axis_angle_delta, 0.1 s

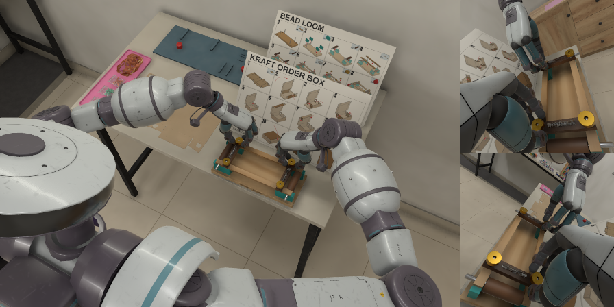R 638 -200 899, 1 1 -100, 9 100 1, 21, tips 21 37 153, 35 78 155, 8 79 154. L 637 -6 900, -1 0 -100, -38 92 0, 21, tips 22 -37 153, 35 -78 155, 8 -78 154. Base. Camera -41 -398 2068, 45 28 -85, 47 -88 -5

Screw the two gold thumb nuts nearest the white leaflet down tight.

right position: 0.1 0.0 0.1; rotation: 0.00 0.03 1.00 18.0; gripper: 2.7; thumb: 0.0 -0.3 0.1; index: 0.0 0.4 0.0; middle: 0.0 0.2 0.0
left position: 0.0 0.0 0.0; rotation: 0.00 -0.03 1.00 18.0; gripper: 2.6; thumb: 0.1 0.3 0.0; index: 0.0 -0.3 -0.1; middle: 0.0 -0.3 -0.1
base: 0.0 0.0 0.0
